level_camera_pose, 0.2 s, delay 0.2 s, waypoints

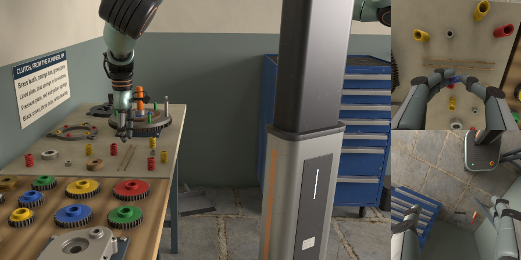R 406 227 1467, 0 100 0, -88 0 -47, 126, tips 0 -75 146, 12 74 147, -12 74 147. L -212 384 1063, 0 100 3, -2 3 -100, 13, tips 0 16 145, 12 -9 144, -12 -19 147. Base. Camera 455, 0 32 95, 100 -1 0
R601557617500600500412500453126t500500500i500500500m500500500 L447596516500600503498503400013t500500500i500500500m500500500 B500500500

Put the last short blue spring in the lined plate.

R602557617500600500412500453126 L442590528499600502546503411000t500495498m500510497
